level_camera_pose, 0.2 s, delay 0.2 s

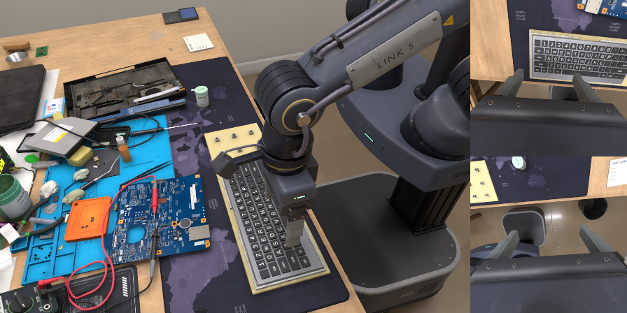R -5 291 967, 0 100 0, -26 0 97, 110. L 49 460 343, 0 100 -1, -25 0 97, 88. Base. Camera 596, -4 69 72, 100 6 0
R499573492500600500474500597110 L512615336500600499475500597088 B500500500

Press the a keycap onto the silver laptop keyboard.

L512615336500600500474500597110
